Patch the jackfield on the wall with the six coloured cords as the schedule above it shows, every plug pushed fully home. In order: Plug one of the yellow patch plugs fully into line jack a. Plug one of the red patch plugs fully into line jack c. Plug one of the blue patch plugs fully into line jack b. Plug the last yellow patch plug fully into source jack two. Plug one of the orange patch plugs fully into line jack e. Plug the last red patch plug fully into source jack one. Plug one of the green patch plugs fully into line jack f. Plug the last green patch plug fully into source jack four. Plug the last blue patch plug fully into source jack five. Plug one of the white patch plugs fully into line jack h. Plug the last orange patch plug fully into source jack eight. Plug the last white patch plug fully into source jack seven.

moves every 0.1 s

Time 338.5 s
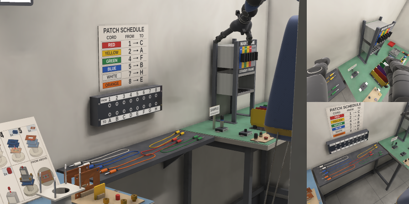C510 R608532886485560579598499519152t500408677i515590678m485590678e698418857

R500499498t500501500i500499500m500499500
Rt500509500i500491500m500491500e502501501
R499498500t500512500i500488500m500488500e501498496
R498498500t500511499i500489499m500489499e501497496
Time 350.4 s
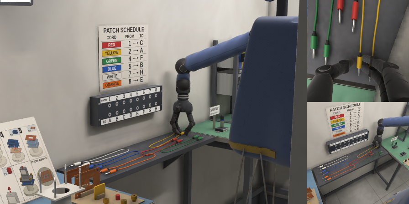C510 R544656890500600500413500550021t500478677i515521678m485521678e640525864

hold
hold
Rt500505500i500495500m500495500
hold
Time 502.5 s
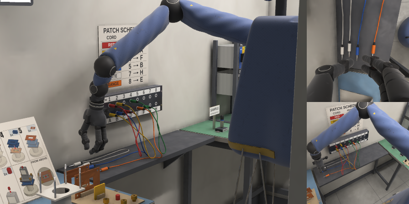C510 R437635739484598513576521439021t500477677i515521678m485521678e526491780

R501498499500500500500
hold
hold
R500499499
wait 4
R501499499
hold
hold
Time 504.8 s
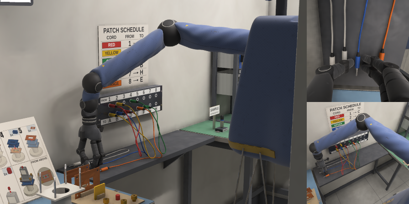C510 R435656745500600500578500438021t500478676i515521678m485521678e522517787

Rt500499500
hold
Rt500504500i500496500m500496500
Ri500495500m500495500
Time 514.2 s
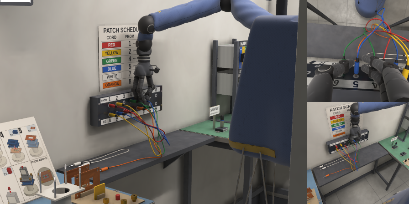C510 R492598823500600500439500421020t500478676i515520678m485520678e594479842

hold
Rt500504500i500496500m500496500
hold
Rt500504500i500496500m500496500
Rt500499500i500496500m500496500
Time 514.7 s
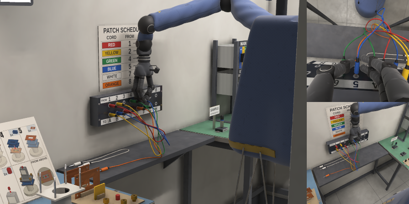C510 R492598823500600500439500421014t500481676i515517678m485517678e594479842

Rt500499500i500496500m500496500
Ri500496500m500496500
Ri500495500m500495500
Ri500495500m500501500
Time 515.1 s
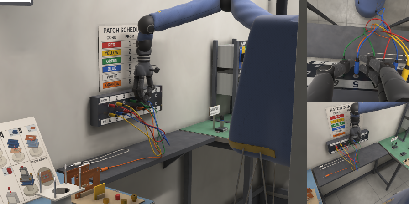C510 R492598823500600500439500421011t500480677i515512678m485514678e594479842

R501499499i500495500m500501500
Rt500505498i500497498m500495498
Rt500517493i500489494m500485494
Rt500528487i500480490m500477490
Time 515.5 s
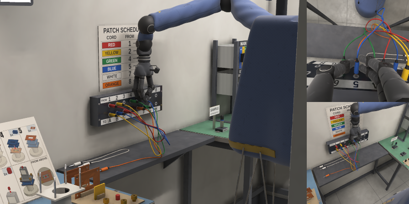C510 R492598823500600500439500421007t500481676i515509677m485513678e594479842

R499498500t500530484i500478488m500475488
R496498502i500478489
R493498504
R491499506t500528485
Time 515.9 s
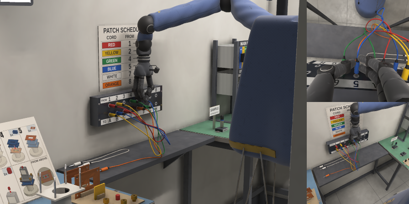C510 R492598824501600499439500421005t500483675i515509677m485512678e593479842

R489499507
R490499506
R493498504
hold
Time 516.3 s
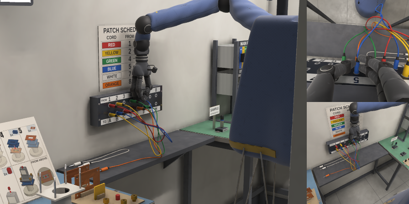C510 R490598825501600499439500421005t500483675i515509677m485512678e592480841

hold
R496499502t500525487i500481490m500478489
R497499501t500514494i500493496m500490495
R498499500t500499500i500507500m500503499
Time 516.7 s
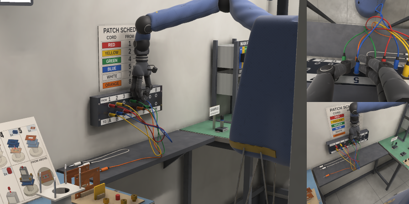C510 R490598826501600499439500421006t500483675i515510677m485513678e592480841

R499499499t500494501i500512501m500508500
R500499498t500493501i500512501m500508500
R502498496t500494502i500508501m500507501
R507491493t500498501i500503501m500503501
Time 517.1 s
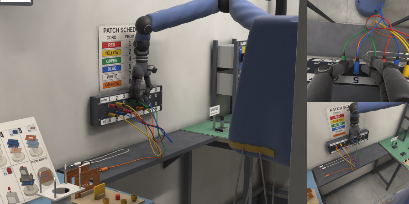C510 R490598825501600500439500421023t500476677i515522678m485521678e592480842

R510484488i500500501e508491499
R509477476502496503500t500501500i500499500m500499500
R505474464504492505500
R494480455505488506500
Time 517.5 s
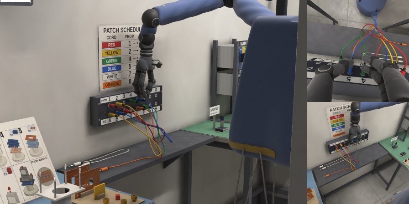C510 R493589814495600504445500416022t500477677i515521678m485521678e597473841

R481491452506485507500t500501500e486491489
R474498452506483507500e478493486
R473499452505482507500e476495485
R474499452505482506500e475496485
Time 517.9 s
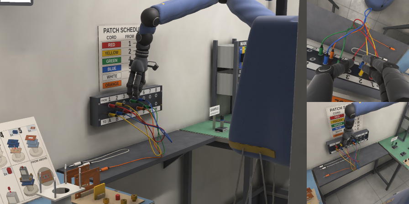C510 R482588794483598509468504405021t500478677i515521678m485521678e588469834

R475500452504481506500e473498483
R473502453504481504500e470499481
R472505454504481502500e466502478
R469510456503481501500e464506477
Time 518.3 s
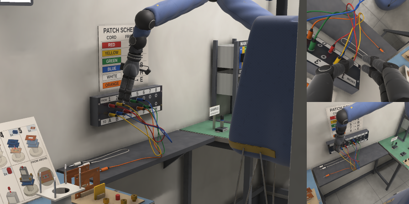C510 R469590775477597510495509401021t500478677i515521678m485521678e574467824

R469515460503481500500e464509478
R469520463503480500500e463513477
R468524465503480500500e463516476
R469529469503481499500e463519476
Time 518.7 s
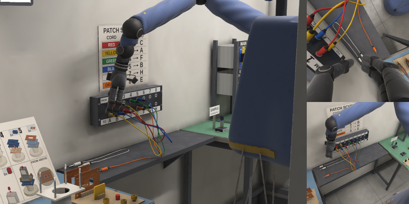C510 R455600760476597507524513404021t500478677i515521678m485521678e558471813

R469532473503481499500e463522476
R469535478504481498500e464524475
R470539482505482497500e465526473
R471541485505482497500e465527470
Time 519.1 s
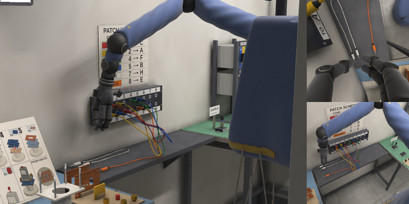C510 R442616751478597507550517415021t500478677i515521678m485521678e542480801

R472542488505482496500e466527468
R476539491506482496500
R482534494507483496500
R490525497506486497500e481524481
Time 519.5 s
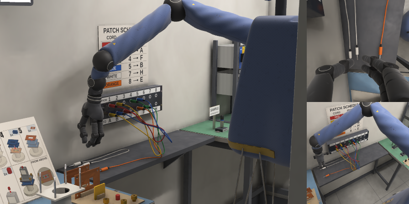C510 R433632748483598510572519433021t500478677i515521678m485521678e529490787

R495515499505490498500e489523494
R499507501503495499500e494517500
hold
hold
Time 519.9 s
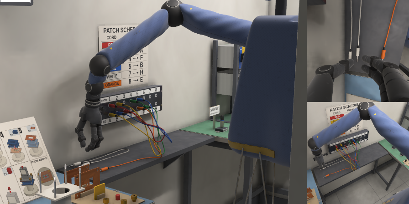C510 R432635748484598512576520439021t500478677i515521678m485521678e526495785

hold
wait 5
R501499499
hold
hold
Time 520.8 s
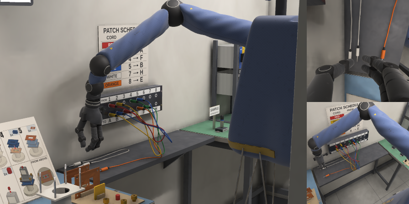C510 R432635748484598513576520438021t500478677i515521678m485521678e526495785

R499510503499500499500
R498521507498500498500
R498528508498499497500
R497528508497499497500e493534504
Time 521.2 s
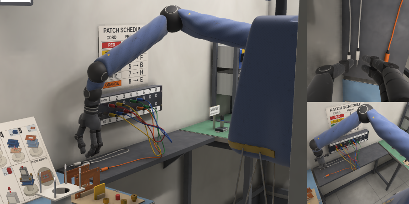C510 R431645751488599510577516439021t500478677i515521678m485521678e525502786

R498525505497499496500e495536506
R499520504498500497500e496530504
R499514502499500499500e497522502
R500510501e497514499
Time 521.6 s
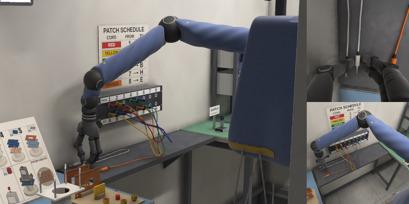C510 R430653753491599507578511438021t500478677i515521678m485521678e524513788

R501507499500500500500
R501504499500500499500
R501502499498500497500
R501501498497500496500
